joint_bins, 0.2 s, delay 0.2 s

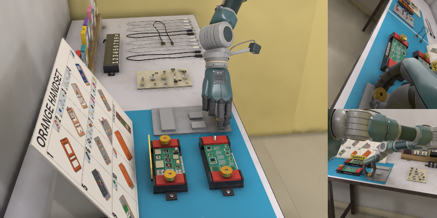R joints 69 59 -101 111 93 -36 -41, 410 -102 29, 0 0 -100, 12 99 0, 19, tips 15 29 124, 24 62 125, 7 63 125, -10 41 61, -21 40 55. Torso joints 707. Base. Camera 631 740 616, -7 -84 -54, -100 9 -2

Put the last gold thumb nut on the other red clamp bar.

128 128 129 128 128 127 128 8 128 128 128 128 128 128 128 128 128 128 128 127 128 129 127 128 128 128 128
